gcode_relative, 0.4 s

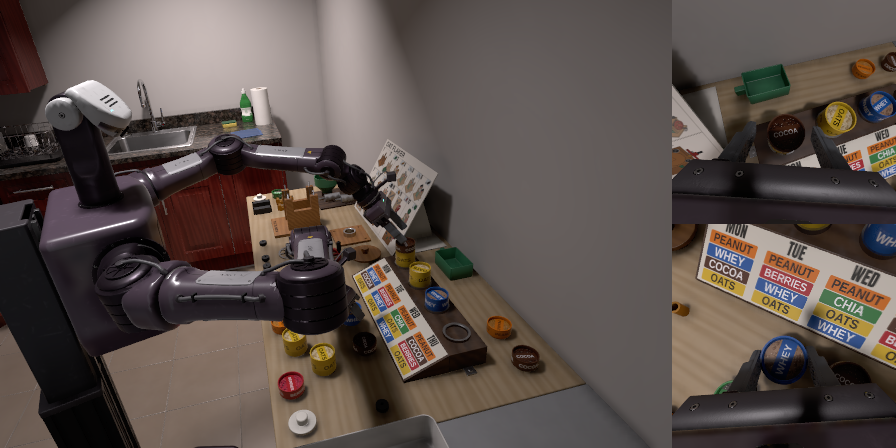R 513 -125 53, 48 14 -87, 26 -97 -1, 55. L 751 -18 154, 51 -40 -77, -61 -79 0, 71. Base. Camera 112 -890 735, 40 80 -45, 88 -48 -7

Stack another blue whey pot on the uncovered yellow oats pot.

T1 G91 G1 X37.3 Y0.3 Z37.8 A0.0 B0.0 C0.0 S50.2
T2 G91 G1 X-23.9 Y70.6 Z12.7 A0.1 B-0.1 C1.8 S70.6
